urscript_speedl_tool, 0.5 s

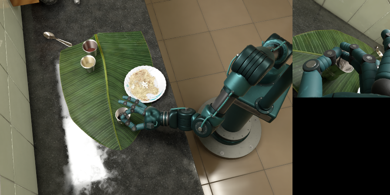R -61 1202 477, -98 16 8, -4 -63 78, 0, tips 0 -9 143, 35 77 146, 12 5 146, -12 5 146, -35 78 145. Camera 2195, 2 90 43, 100 -2 0

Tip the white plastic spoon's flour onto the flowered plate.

speedl(in_tool([0.012, -0.024, -0.005, 0.00, 0.02, -0.43]), a=5)
rq_move(255)
set_thumb([0.000, 0.000, 0.000])
set_index([0.000, 0.000, 0.000])
set_middle([0.000, 0.000, 0.000])
set_ring([0.000, 0.000, 0.000])
set_little([0.000, 0.000, 0.000])
